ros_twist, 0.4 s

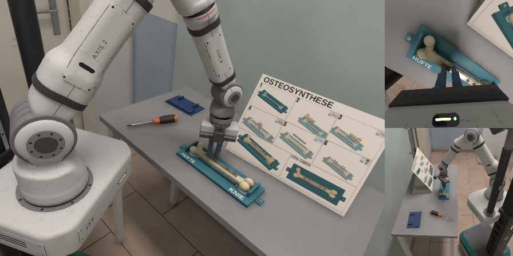R 389 313 57, 0 0 -100, 98 19 0, 12. Base. Camera 433 -363 596, -15 82 -56, 96 26 12

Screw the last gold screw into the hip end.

twist: {linear: {x: -0.001, y: 0.000, z: 0.000}, angular: {x: 0.00, y: 0.00, z: 2.21}}
gripper: {position: 0.012}
cmd_vel: {linear: {x: 0.000, y: 0.000}, angular: {z: 0.000}}
